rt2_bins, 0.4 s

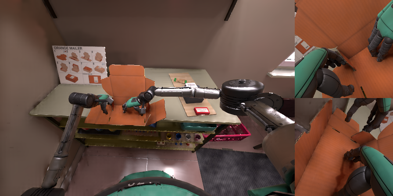R 480 35 15, 2 3 -100, 33 94 3, 96, tips 15 -12 123, 21 106 124, 4 106 125, -13 107 121, -28 105 102. L 495 183 66, 0 -1 -100, -99 15 0, 56, tips 15 -17 126, 20 -86 126, 4 -90 126, -12 -94 122, -28 -95 107. Base. Head -7 44. Camera 103 -11 549, 68 -9 -73, -12 -99 1

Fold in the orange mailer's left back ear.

0 128 128 128 128 128 128 0 129 129 129 128 128 128 128 128 128 128 128 128 128 128 128 118 146 121 129 128 129 36 128 128 128 129 124 128 128 128 128 128 128 128 128 128 128 128 128 128 128 128
